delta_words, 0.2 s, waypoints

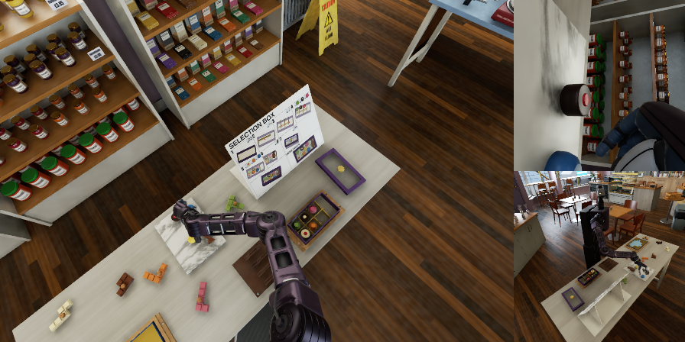R -344 958 303, 6 79 61, -99 -3 13, 27, tips 12 12 104, 12 67 105, 5 36 62, -8 34 56, -18 33 50. Base. Camera 1008, -6 90 43, 100 6 0

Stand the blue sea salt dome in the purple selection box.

R down 16 tipaway 0t500499500i500500500m500500500l500500500
